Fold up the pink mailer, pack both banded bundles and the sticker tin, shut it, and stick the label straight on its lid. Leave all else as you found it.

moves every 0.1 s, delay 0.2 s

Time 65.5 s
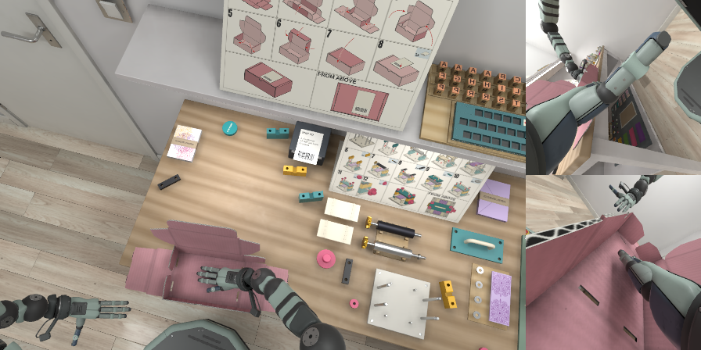C569 R465803279488599504402488518025t547587563i522621581m504629585r485621583e523706239 L372802259527596512404526511081t603497528i522379582m503371585r485378582e314698262

hold
Rm500474520
Rr499501497 L501500499
Rr499501497
Rr499501497
Rr499501497 L501500500
Rr499500497
Rr499501496
Rm500473521r500501496 L500504500
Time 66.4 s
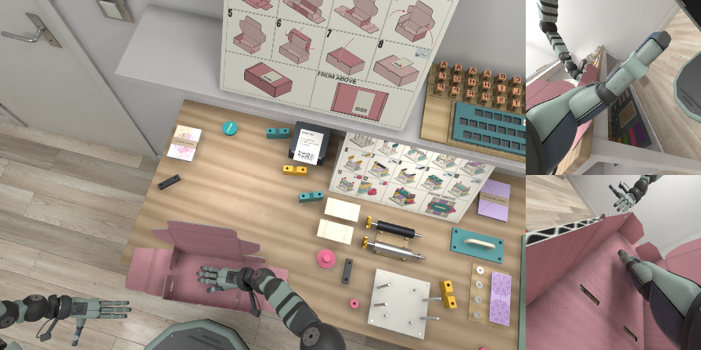C569 R465803279489599504402488518025t547587563i522621581m504629585r485622582e523706239 L373802259527596512404526511081t603497528i522379582m503371585r485378582e314698262

Rr501500500 L498515502
Rr500501501 L496526503
Rm500473521r500501501 L496531504
Ri501499501r500499502 L499528507
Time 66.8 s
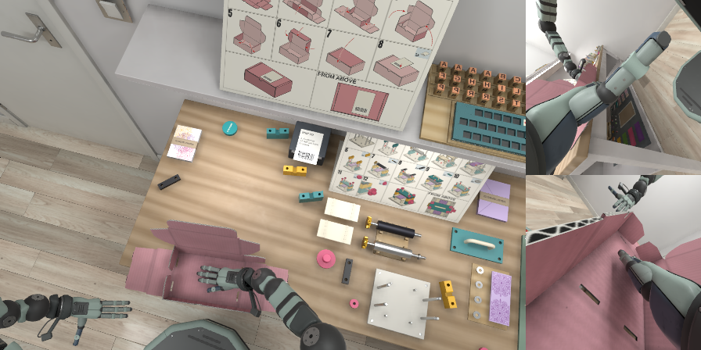C569 R465803279489599504402488518025t547587563i522621581m504630585r485622579e523706239 L372807259527596512404526511081t603497528i522379582m503371585r485378582e311704259

L502515515
L505504523
L507499527
Rm500473520 L506497525
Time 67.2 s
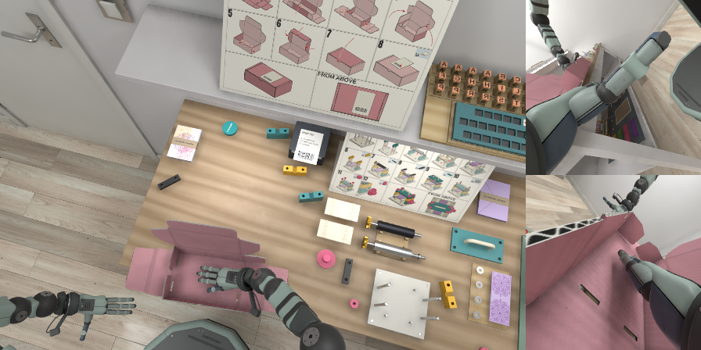C569 R465803279489599504402488519025t547587563i523620581m504630585r485622582e523706239 L372816264527596512404526511081t603497528i522379582m503371585r485378582e306715249

L503493515
Ri499500500 L501485507
Rm500472520e492499505 L502472506498501499500e514457536
L505464512495503498500e517457534
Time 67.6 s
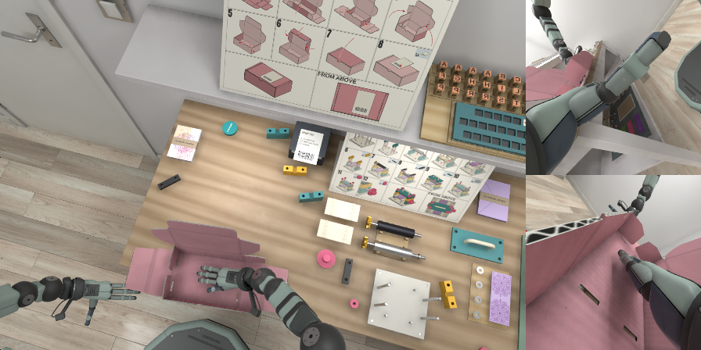C569 R465803279489599504402488518025t547587563i523620581m504629585r485622582e523706239 L374814273527596512404526511081t603497528i522379582m503371585r485378582e307714250

L509469522492505496500e510479518
L510477528490506495500e507498512
L515477528491505496500m500501500e510497516
L523471525495503497500m500500499
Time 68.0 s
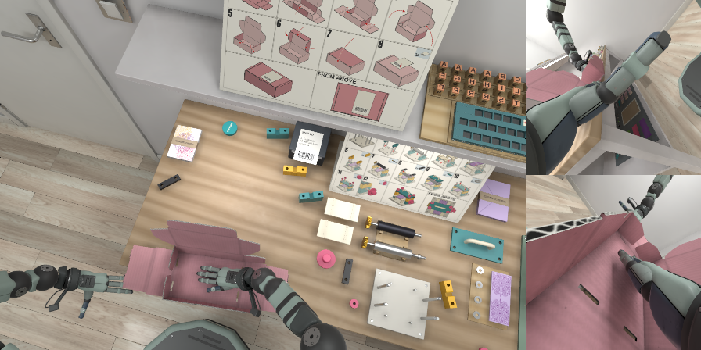C569 R465803279488599504402488518025t547587563i522621581m504629585r485622582e523706239 L376802279531595502406530513081t603497528i522379582m504372586r485378582e312704260

Rm499473520 L532467516m499498497
L536467504m498494493
L526477499m497494493
Lm497495495
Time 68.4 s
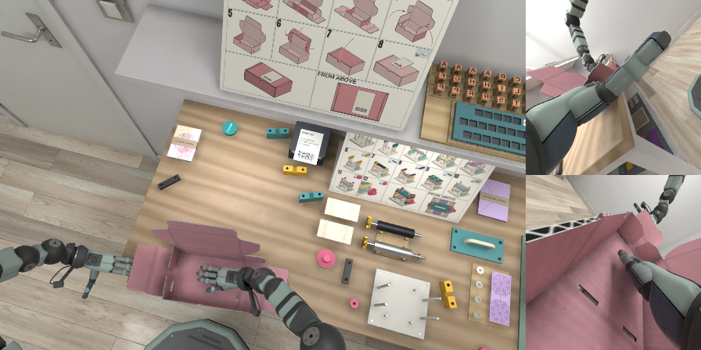C569 R464803279488599504402488518025t547587563i522621581m504629586r485622582e523706239 L387790287534594494407534515081t603497528i522379582m504373587r485378582e316699265

Lm498498499
L500500500m500501502
Lm502503504
Lm504505506
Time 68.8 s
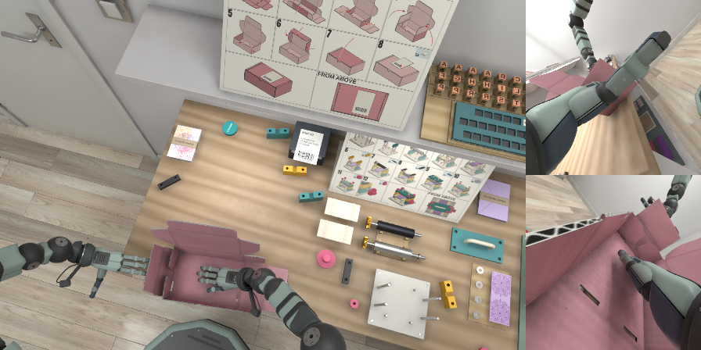C569 R464803279489599504402488518025t547587563i522621581m503629585r485622582e523706239 L391786287534594495407534515081t603497528i522379582m502369583r485378582e316698265

Lm505502502
Lt493509524i497517516m500543519r504526518
Lt476516547i495531522m499548515
Lt453517561i496529520m498544510
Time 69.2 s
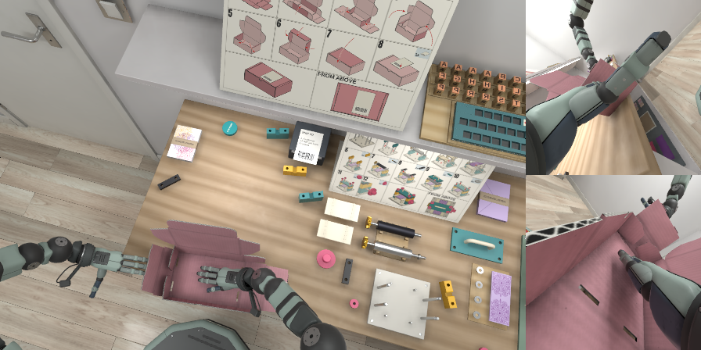C569 R465803279489599504402488518025t547587563i522621581m503629585r485622582e523706239 L392786287534594495407534515081t603497529i522380582m505374589r485379582e316698265

Lt429509553i497521511m499512501r501511505
Lt430499533i499508504r501508503
Li500502501m500494501
Lm500495500
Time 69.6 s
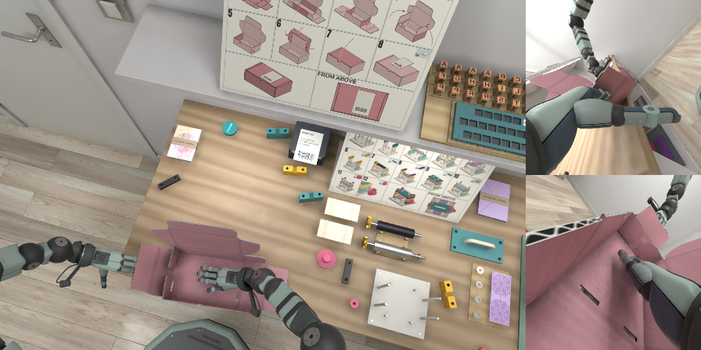C569 R465803279489599504402488518025t547587563i522621581m503629585r485622582e523706239 L392786287534594495407534515081t548516596i518411604m503419604r489405600e316698265

Lm500494500
Lt498500500m500494500
L501499499t499495501i500501500m500501500r500502500
L505493499499500496500t499491501i500505501m500508500r500505500
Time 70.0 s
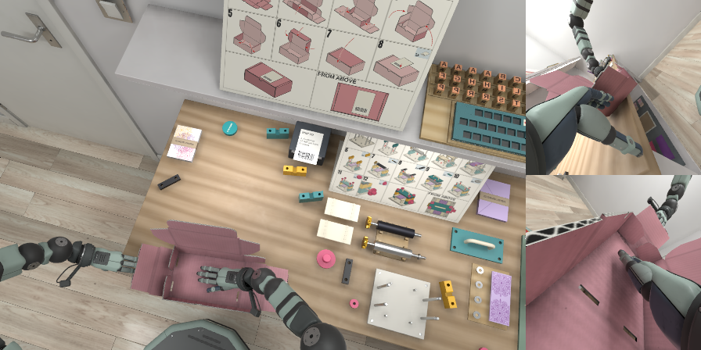C569 R465803279489599504402488518025t547587563i522621581m503629585r485622582e523706239 L392786287534594495407534515081t513510603i518411604m503413605r490410602e316698265

L510486499499500491500t499488501i500508501m500512500r500508500
L514482499499500488500t500488500i500510500m500512500r500510500
Rm500473520 L515482499498500489500t500495500i500511500m500506500r500511500
L517484498498500493500t500495500i500504500m500505500r500506500
